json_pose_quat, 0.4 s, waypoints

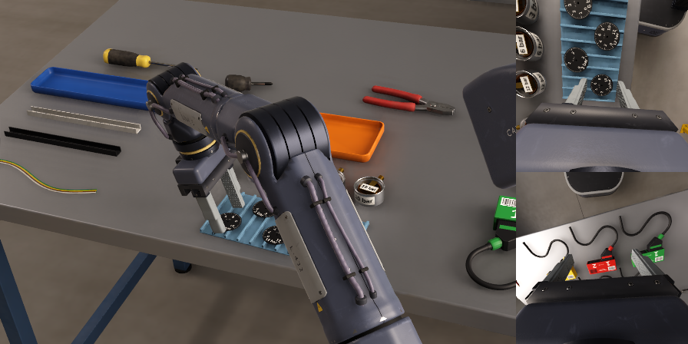R 444 35 192, 0 0 -100, 0 100 0, 110. L 345 640 27, 3 -26 -97, -99 -10 0, 56. Camera -485 -27 892, 65 47 -60, 53 -85 -9
{"right": {"position": [0.444, 0.035, 0.192], "rotation": [0.001, 0.000, -1.000, 0.001], "gripper": 0.110}, "left": {"position": [0.345, 0.640, 0.027], "rotation": [0.088, 0.736, -0.664, 0.096], "gripper": 0.056}}

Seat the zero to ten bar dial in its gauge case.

{"right": {"position": [0.444, 0.034, 0.192], "rotation": [0.000, 0.000, -1.000, 0.000]}, "left": {"position": [0.345, 0.640, 0.018], "rotation": [0.087, 0.737, -0.664, 0.096]}}
